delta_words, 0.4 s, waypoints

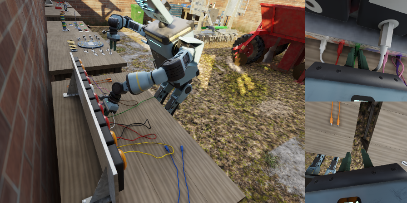R -305 458 1424, -6 100 -6, -80 -1 60, 32. L -235 645 728, -47 85 -25, -47 0 88, 12. Base. Camera 686, 5 57 82, 100 -9 0

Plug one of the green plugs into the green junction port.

R left 3 down 1 near 2 tipaway 0 L up 1 away 1 tipnear 1 tipleft 2 close 12 B501500499
